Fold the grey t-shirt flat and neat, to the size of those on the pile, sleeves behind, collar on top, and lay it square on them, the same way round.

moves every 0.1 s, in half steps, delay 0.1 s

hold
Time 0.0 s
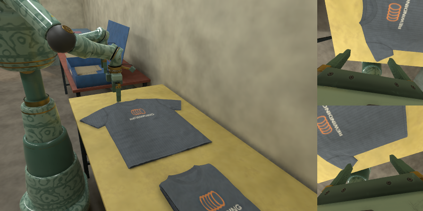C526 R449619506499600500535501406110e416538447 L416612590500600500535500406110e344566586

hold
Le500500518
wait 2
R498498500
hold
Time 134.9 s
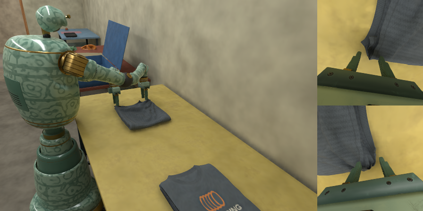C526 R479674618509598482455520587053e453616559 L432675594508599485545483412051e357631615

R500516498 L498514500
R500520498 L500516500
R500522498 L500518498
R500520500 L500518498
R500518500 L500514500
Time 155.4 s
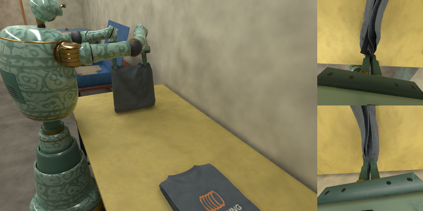C526 R480607609514598484456521588006e467561546 L435606587510598482544479413005e366566627

R498456500e490454502 L498456498e494442494
R498458500e490458502 L498458498e494446496
R500462500e492464502 L498462500e494452496
R500464500e492464502 L500464500e494454496
R500464498e492464502 L500462500e496454494
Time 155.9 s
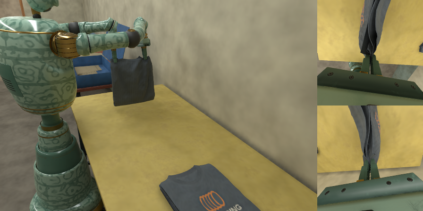C526 R480595609514598484456520588006e465550546 L435595587510598482544479413005e364551626

R500460498500500500500e490460502 L498458500e496450494
R498460500e490460504 L498462498e496450496
R498470500e492468504 L500472500e496456496
R500484500e496482502 L500484500e498472498
R500496500500500500500 Le498488500
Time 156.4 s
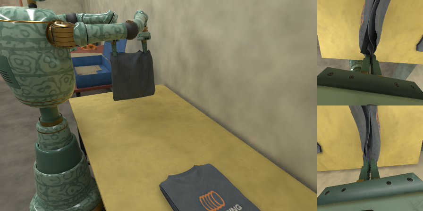C526 R480586609514598484456521588006e463541547 L435586587510598482544479413005e363539624

hold
hold
hold
hold
hold
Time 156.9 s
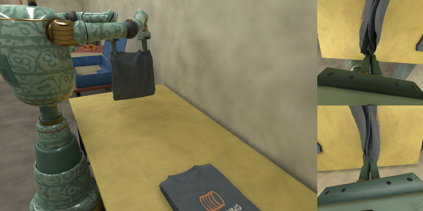C526 R480586609514598484456521588006e463541547 L435586587510598482544479413005e363539624

hold
hold
hold
hold
hold
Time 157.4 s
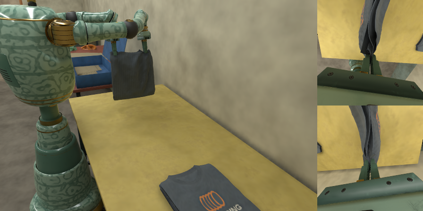C526 R480586609514598484456521588006e463541547 L435586587510598482544479413005e363539624

hold
hold
hold
hold
hold
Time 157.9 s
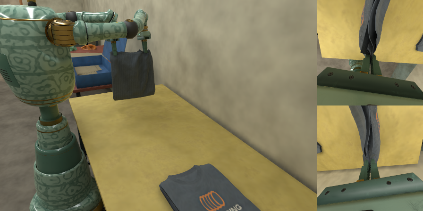C526 R480586609514598484456521588006e463541547 L435586587510598482544479413005e363539624

R498496500500502500500 L496500502500502500500
R498496500502506502500 L494500506500504500500
R498498500502508502500 L492500512502508502500
R498498500502510502500 L490500516504510502500
R496498500504514504500 L489500522504514502500
R496498498506516504500 L487500526506516502500
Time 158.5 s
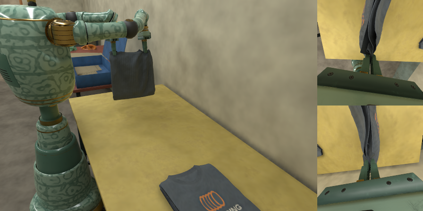C526 R480586610511598484462519591006e463541547 L433586590507598483539481410005e362539626

R496500498506518504500 L483500530508518502500
R494500498508520504500 L483500532508520502500
R494500498508522504500 L483500534508522502500
R494498498508522504500 L483500534508522502500
R492500498508520504500 L485500534508522502500
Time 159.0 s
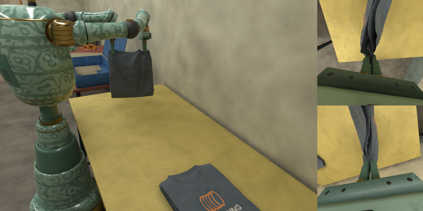C526 R479587609505599489479511597006e465541543 L429587599503599489521488403005e359539629

R492500498508520504500 L487500534508522502500
R492500498508522502500 L487500534508520502500
R492498498508522502500 L487500536508520500500
R490500498508522502500 L489500536508522500500
R488500498508522500500 L489500536510522500500
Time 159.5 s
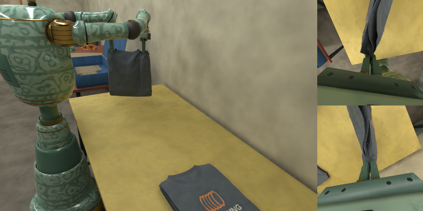C526 R477587609500600496499504600006e467541539 L426587609500600496501496400005e357540632

R488500500508520500500 L491500534510522498500
R488500500508520500500 L491500536508522498500
R486500500508522500500 L491500536508520498500
R486500500508522498500 L493500536510520498500
R486500500510520498500 L493500536510522498500
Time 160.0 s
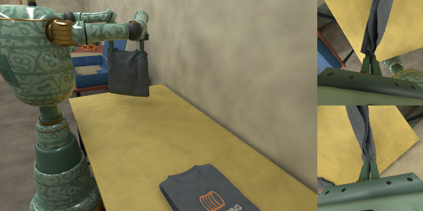C526 R473587609501600504520496598005e469542534 L424588619501600504481504402005e353542635

R484500502510520498500 L493502536510522498500
R484500502508522498500 L493502536508520496500
R482500502508522498500 L495500538508520496500
R482500504508520496500 L495500536508522496500
R482500502508520496500 L497502534510522496500
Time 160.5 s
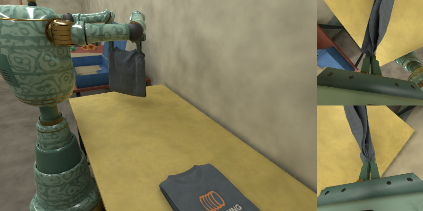C526 R469588610505599512539487591005e471542531 L423588629505599511462513408005e349545639

R482500502508522496500 L499500534510522496500
R482498502508522496500 L499500534508520496500
R480498501508520496500 L499500534508520494500
R480498499508520496500 L499500532508522494500
R480498499506522496500 L501498530506522494500
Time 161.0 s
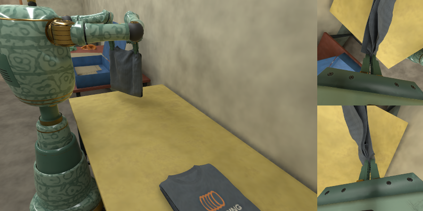C526 R464588610512598517555479581005e471541529 L423589639512598518445521419005e345549641

R480498499506522494500 L503498528506522494500
R480500499506520494500 L505500528508520494500e492522504
R482500500506520494500 L507500526508520496500
R482498502506522494500 L509498526508522496500
R482496502506522494500 L509498526508522494500
